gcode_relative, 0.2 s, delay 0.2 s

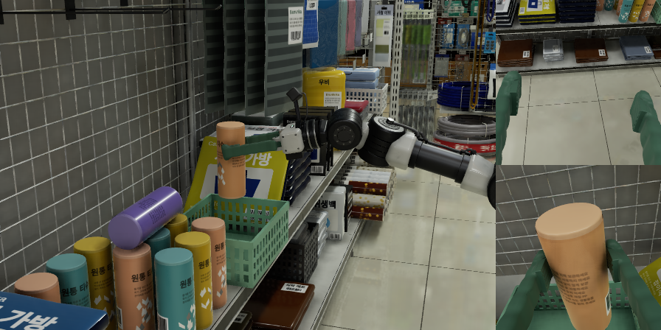R 538 -745 244, 76 -62 -21, -63 -77 0, 59. L 467 490 526, 53 -66 -53, -82 -56 -12, 124. Camera 1089 454 571, -42 -87 -27, -90 44 -1

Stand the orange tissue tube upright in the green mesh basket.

T1 G91 G1 X-2.1 Y-1.1 Z-28.7 A0.5 B-0.3 C0.0 S53.7
T2 G91 G1 X0.0 Y0.1 Z0.0
